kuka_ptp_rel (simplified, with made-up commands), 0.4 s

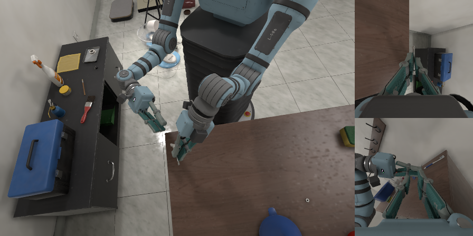R joints 37 -6 61 81 -72 145, 540 56 144, 27 96 -3, 67 -21 -71, 18. L joints 42 -4 94 5 -101 55, 573 157 126, 57 -15 -81, 61 -58 54, 4. Torso joints 312. Camera 663 315 661, -29 -38 -88, -62 77 -13

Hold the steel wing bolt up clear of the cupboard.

R: PTP_REL {A1 0.03, A2 0.01, A3 -0.07, A4 0.02, A5 0.01, A6 -0.03}
L: PTP_REL {A1 -5.68, A2 -3.39, A3 12.27, A4 -3.10, A5 1.19, A6 20.07}
L: GRIP(0.0)
